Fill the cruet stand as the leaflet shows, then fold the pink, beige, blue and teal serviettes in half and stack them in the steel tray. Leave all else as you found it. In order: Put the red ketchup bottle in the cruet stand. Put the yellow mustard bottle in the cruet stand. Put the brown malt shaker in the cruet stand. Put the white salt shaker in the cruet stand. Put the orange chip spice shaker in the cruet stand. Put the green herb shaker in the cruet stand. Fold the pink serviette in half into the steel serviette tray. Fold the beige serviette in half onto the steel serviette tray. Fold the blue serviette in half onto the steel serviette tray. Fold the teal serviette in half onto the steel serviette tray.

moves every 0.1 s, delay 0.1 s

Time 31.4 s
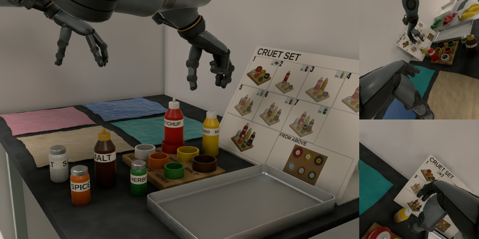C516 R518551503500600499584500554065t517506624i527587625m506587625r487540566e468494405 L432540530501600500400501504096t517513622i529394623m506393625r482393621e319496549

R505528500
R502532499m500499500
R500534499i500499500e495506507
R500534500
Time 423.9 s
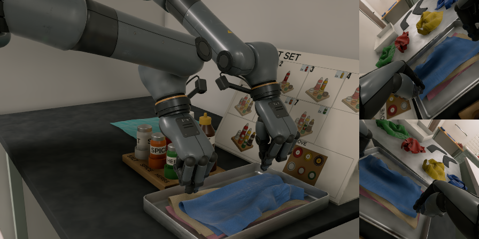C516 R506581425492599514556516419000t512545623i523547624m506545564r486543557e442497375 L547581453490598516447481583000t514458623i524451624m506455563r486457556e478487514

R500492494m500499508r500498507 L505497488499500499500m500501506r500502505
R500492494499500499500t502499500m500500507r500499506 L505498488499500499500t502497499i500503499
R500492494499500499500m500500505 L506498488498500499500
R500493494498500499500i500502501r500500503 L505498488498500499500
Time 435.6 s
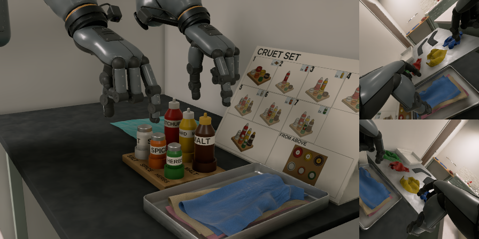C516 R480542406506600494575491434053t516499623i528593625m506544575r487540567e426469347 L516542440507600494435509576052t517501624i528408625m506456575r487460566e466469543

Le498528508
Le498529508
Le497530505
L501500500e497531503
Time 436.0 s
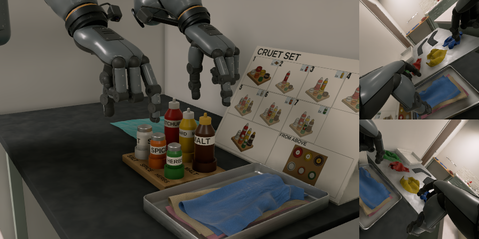C516 R480542406506600494575491434053t516499623i528593625m506544575r487540567e426469347 L516542441506600494435509576052t517501624i528408625m506456575r487460566e465481546

Le495532504
Le494535502
Le493537500
R499500500 Le492539497
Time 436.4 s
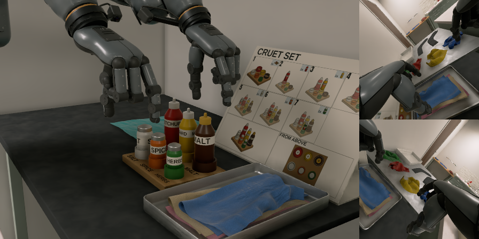C516 R480542406506600494575491434053t516499623i528593625m506544575r487540567e426469347 L516542441506600494436508576052t517501624i528408625m506456575r487460566e463496546

L500499500500499499500e491539494
L500500500e490541491
Le489542486
Le487543482
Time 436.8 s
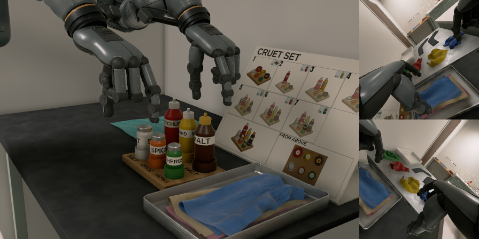C516 R480542406506600494575491434053t516499623i528593625m506544575r487540567e426469347 L516542441507600494435509576052t517501624i528408625m506456575r487460566e458514542

Le486542478
L500500500e484541474
L500500500500499500500e483539469
L500500500e485530471
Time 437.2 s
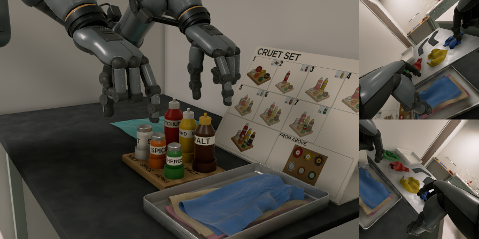C516 R480542406506600494575491434053t516499623i528593625m506544575r487540567e426469347 L516542441506600493435509576052t517501624i528408625m506456575r487460566e451532531

Le492515484
L500500500501500500500
hold
hold
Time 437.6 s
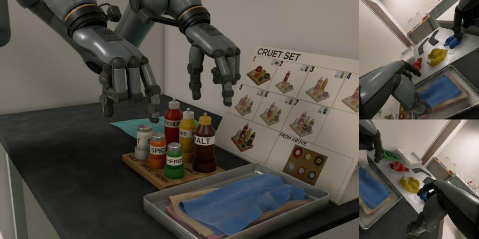C516 R480542406506600494575491434053t516499623i528593625m506544575r487540567e426469347 L516542441506600494435509576052t517501624i528408625m506456575r487460566e449536527

hold
B500500502
B500500510
B500500521
L500500502 B500500533
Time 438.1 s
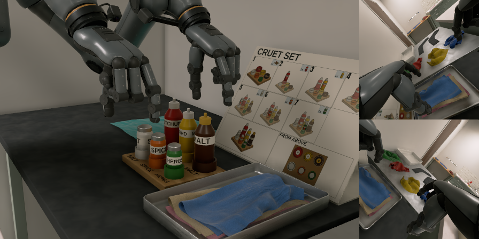C516 R481542408507600494576491435053t516499623i528593625m506544575r487540567e429469348 L516542443507600494434509575052t517501624i528408625m506456575r487460566e448535529

R501500502 B500500543
B500500551
R500500502 L500500501 B500500558
B500500564
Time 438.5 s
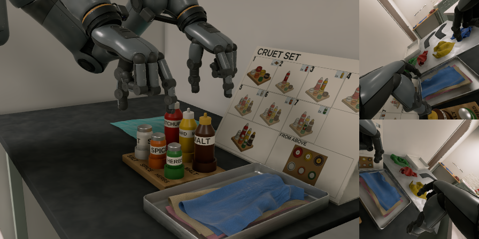C516 R487542423507600495584491446053t516499623i528593625m506544575r487540567e444469358 L516542463507600495425509565052t517501624i528408625m506456575r487460566e436535540

L500500501 B500500571
B500500576
R500499501 B500500579
B500500580
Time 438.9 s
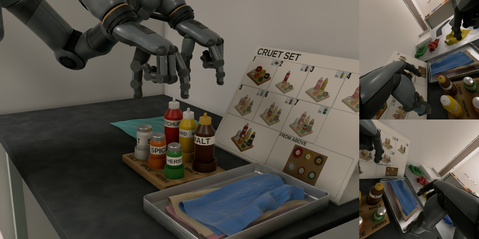C516 R491542450508600496593491465053t516499623i528593625m506544575r487540567e464469377 L512542495508600497412509547052t517501624i528408625m506456575r487460566e415535553

L499499500 B500500581
B500500580
B500500577
B500500573
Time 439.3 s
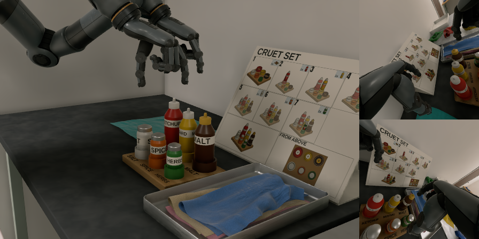C516 R489542479509600498599491489053t516499623i528593625m506544575r487540567e480469402 L498542528509600499404509525052t517501624i528408625m506456575r487460566e391535561

B500500569
B500500562
B500500554
B500500545
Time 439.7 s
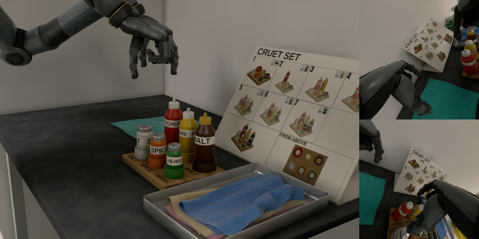C516 R482542503509600500599491509053t516499623i528593625m506544575r487540567e488469424 L481542552509600500401509505052t517501624i528408625m506456575r487460566e371535563

R500500498 L501500498 B500500537
B500500527
B500500517
R501500498 L501499499
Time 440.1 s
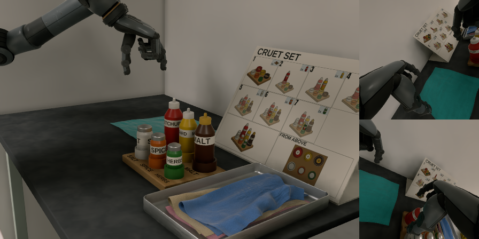C516 R476542514509600501598491519053t516499623i528593625m506544575r487540567e491469435 L470542563509600501401509494052t517501624i528408625m506456575r487460566e361536563

hold
L501500499
R500500500
hold
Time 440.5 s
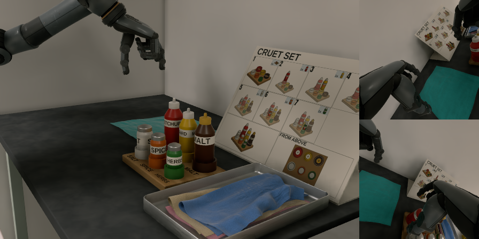C516 R477542514509600501598491520053t516499623i528593625m506544575r487540567e491469434 L471542563509600501401509494052t517501624i528408625m506456575r487460566e362535563

hold
hold
hold
R504501503500498500500 L501501502500498500500
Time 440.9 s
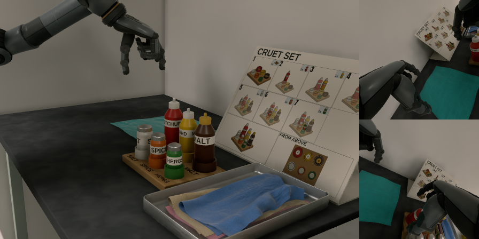C516 R476542514509600501598491519053t516499623i528593625m506544575r487540567e491469434 L471542563509600501401509494052t517501624i528408625m506456575r487460566e362535563

R508502506500496501500 L502502504500496501500
R512503510500495501500 L503504507500495501500
R516504514500493501500 L505506509499493501500
R521505518500491502500 L506507512499491501500
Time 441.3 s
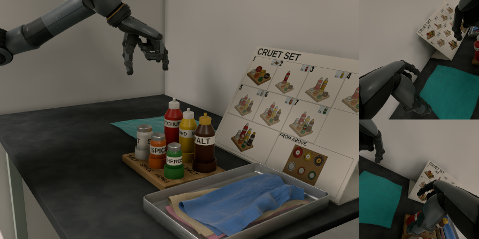C516 R480543517508600501596492525053t516499623i528593625m506544575r487540567e491470433 L472543565508600502401508488052t517501624i528408625m506456575r487460566e363536562

R524506520500489502500 L507508514500489502500
R525508521500488502500 L507510514500488502500
R524510520500488502500 L506511513499489502500
R521514518500490501500 L505514511499490502500
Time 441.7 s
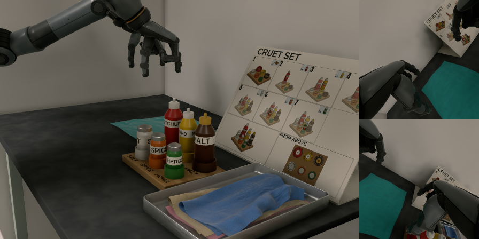C516 R490546526504600501591496541053t516499623i528593625m506544575r487540567e491472433 L475547571505600501404505472052t517501624i528408625m506456575r487460566e367536561

R517518516500491501500 L505517510500491501500
R514523514500492501500 L504521508500492501500
R513527512499493501500 L503524506500493501500
R511530510499494501500 L503526505500494501500
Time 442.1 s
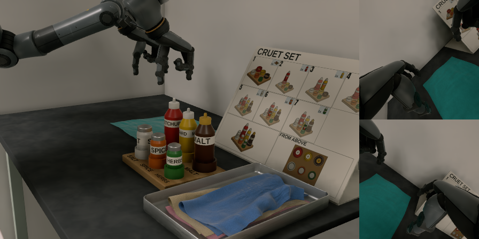C516 R497555533502600501585498553053t516499623i528593625m506544575r487540567e491478436 L477555575502600501409502459052t517501624i528408625m506456575r487460566e368538559

R509531509500494502500 L502528504499495501500
R507532506500495501500 L502529502499496501500
R504533504500497500500 L501529502500497501500
R502531503 L500529500
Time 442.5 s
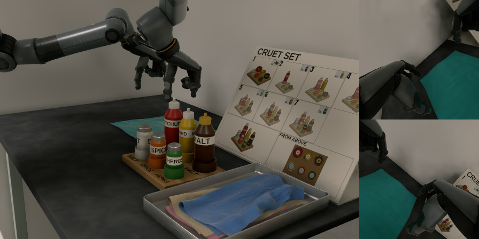C516 R501569536500600499581500559053t516499623i528593625m506544575r487540567e490485440 L478567577500600500412500453052t517501624i528408625m506456575r487460566e368540556

R501528501 L500527500
R500523500 L500522500
R500518500 L500517500
R500512499 L499512499
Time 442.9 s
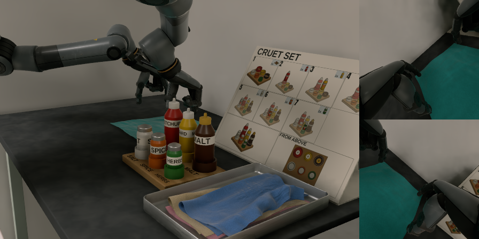C516 R501580537500600500580500560053t516499623i528593625m506544575r487540567e489491443 L478578577500600500412500452052t517501624i528408625m506456575r487460566e367542554

R499507499 L499508499
R499503500
hold
hold
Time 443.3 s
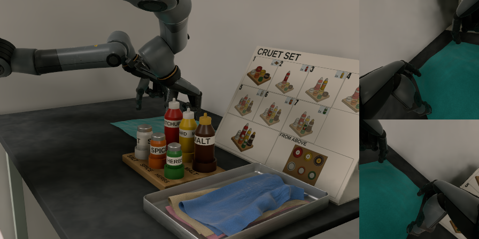C516 R501583537500600500580500560053t516499623i528593625m506544575r487540567e489492443 L478581577500600500412500452052t517501624i528408625m506456575r487460566e367542553

R500502500 L500501501
R500504500 L500504501
R499506501 L499507501
R498508501 L499508501
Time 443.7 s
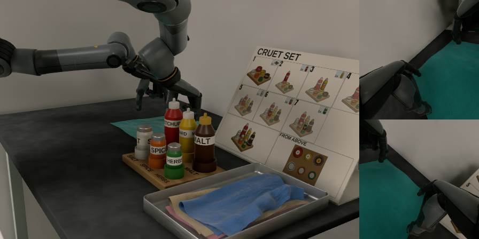C516 R501585537500600500580500560053t516499623i528593625m506544575r487540567e488493444 L478583577500600500412500452052t517501624i528408625m506456575r487460566e367543553

R498510501500500501500 L499509502
R498510501 L499510502
R498511501 L499511502
R498511501 L499511501
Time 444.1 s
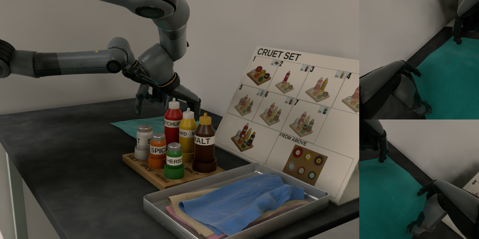C516 R500589537499600500580501560053t516499623i528593625m506544575r487540567e487496445 L477587578500600500412500452052t517501624i528408625m506456575r487460566e367543552

R499510500 L500510500
R500508500 L500508500
R500506500 L500506500
R500504500 L499504500
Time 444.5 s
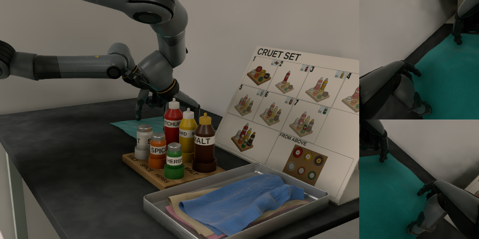C516 R500593538499600500580501560053t516499623i528593625m506544575r487540567e487498446 L477591579500600500412500452052t517501624i528408625m506456575r487460566e367544551

R500502500 L499502500
hold
hold
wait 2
R500502500 L500502500
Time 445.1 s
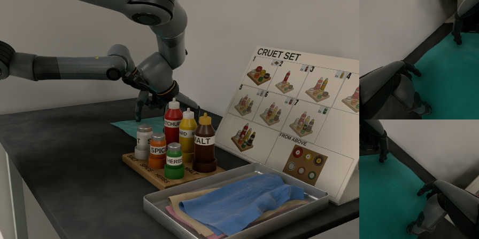C516 R500593538499600500580500560053t516499623i528593625m506544575r487540567e486498446 L477591579500600500412500452052t517501624i528408625m506456575r487460566e367544551

R500503500
Ri500501500 L500502500
hold
hold
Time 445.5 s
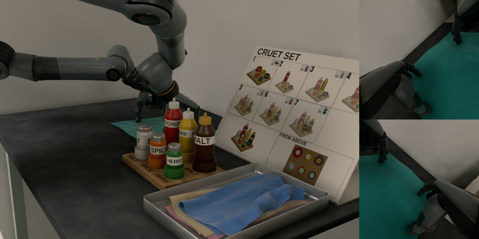C516 R500593538500600501580500559053t517499623i528593625m506544575r487540567e486498446 L477592579500600500412500452052t517501624i528408625m506456575r487460566e367544551

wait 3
Rt501500500 L501501501
hold
Ri500501499 Li500499500
hold
hold
Ri500501500 L500502501
L500503501
L500503501500500501500i500498499
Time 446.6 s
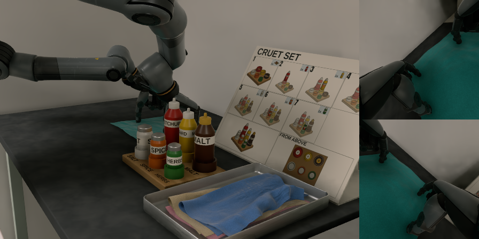C516 R500593538499600500580500560053t517500623i528593624m506544575r487540567e486498446 L477592579500600500412500452052t517501624i528408625m506456575r487460566e367544551

Rt501500501
Ri500501501
R500503500499500500500
R500503500
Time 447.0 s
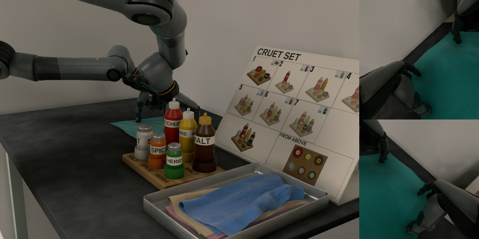C516 R500593538500600500580500560052t517500624i528594625m506544575r487540567e486498447 L477592579500600500412500452053t517501624i528407625m506456575r487460566e367544551

Rt500501500i500496500
Rt500507500i499490500m500500498r500501498 Lt500497500i500502501
R499503499t500515501i499483500m500500497r500500497 L499503500t500496501i499506501
R498503498t500521500i498478499m500500497r500500497 L498503500t500490501i499512501m500500497r500500498
R498504498t501520499i498479498m500500497r500500497 L497503499t501483501i499520500r500500497
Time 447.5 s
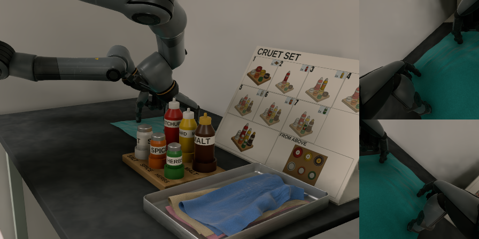C516 R499593537499600500580501560035t516510625i526578625m506544572r487540564e486498446 L477592578500600500412500452046t517497624i527412625m506456573r487460565e367544551

R498504498t502519497i499482497m500500497r500500497 L497504499t501479500i498522499m500500497
R500504498t502517497i499490498m500500497r500500497 L497504499t501481499i499519498m500500497r500500497
R500504499t500495499i501513501m500500505r500500504 L498505500t501479496i499516496m500500497r500500497
R500503499t500488500 L499505501t501484497i499508498m500500497
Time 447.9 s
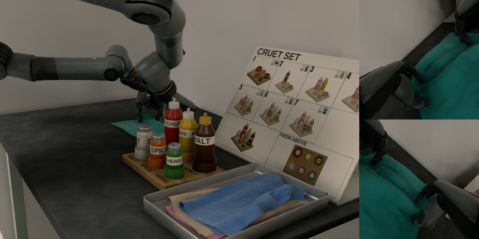C516 R498593536499600499580501560018t517521623i525568623m506544570r487540562e487498446 L475592577499600500412499452022t517484624i525434623m506456570r487460562e365544551

R500503499500500500500t500491501i501509502 L499504501t501488498i500502500m500500498r500500498
R499503499t500492500i501506501 L498503500t500497499i500495501m500501500r500500501
R499503498t499501500i500502501 L498503500t500502501i501492502m500501504r500500504
R498504498499500501500t499503500 L499503500500500500500t500507501i501488502m500500506r500500506
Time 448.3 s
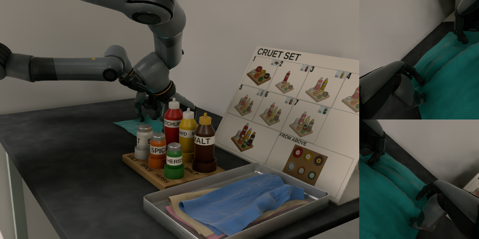C516 R497593536500600500580500560033t517511623i526576625m506544575r487540566e487498445 L474592577499600500412499452014t517476622i525434623m506457570r487460562e364544551

R498504498t500505500i500498500 L498503499t500506501i501492501
Rt500502500i500499500 Li501492501
Rt501508500i499491499m500500499r500500499 L500504500499500501500t499504501m500500501
Rt501516498i499483497m500500497r500500497 Lt499500501i500498501
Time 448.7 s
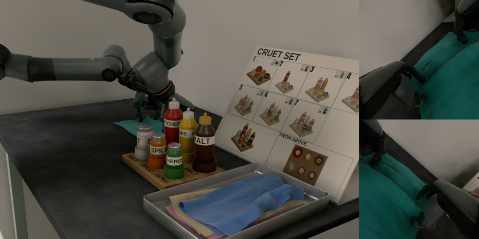C516 R497593536499600500580501560026t517518623i526576625m506544574r487540566e487498445 L474592577499600499412499452021t517480623i526429624m506456575r487460567e364544551

Rt501521496i498478495 L500504500t500495499i500502500
Rt501519496i498480495m500500497r500500497 Lt500487498i499508499m500500497r500500497
Rt502516496i499489497m500500497r500500497 L500504500t501484497i499513497
Rt499489503i501514504m500500503r500500503 Lt501489498i499511498m500500497r500500497
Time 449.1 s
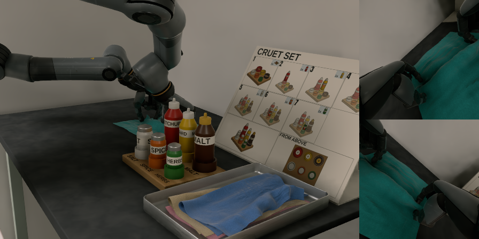C516 R497594535498600499580502560000t518536620i524554620m506544571r487540562e487498445 L474592577499600499412499452004t517467622i525436623m506456572r487460564e364544551

Rt499483504 Lt500496500i499506499m500500497r500500497
Rt499480504i501515504r500500504 Lt500501501i500500501m500500497r500500497
Rt499483502i501511502 Lt499503501m500500497r500500497
Rt500486502i501509502 Li500499501m500500497r500499498
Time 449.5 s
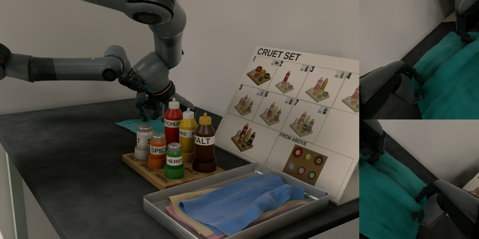C516 R497593535499600499580502560017t517522624i525567624m506544575r487540566e487498445 L474592577499600499412499452003t517466622i525437624m506456569r487460561e364544551

R501501501t500489501i501509502 L501501501500500500500t500502501
Rt500492501 Lm500500501r500499500
Rt500499500i501507501 Li500500501r500500501
Rt500507499 L500501500t500499500
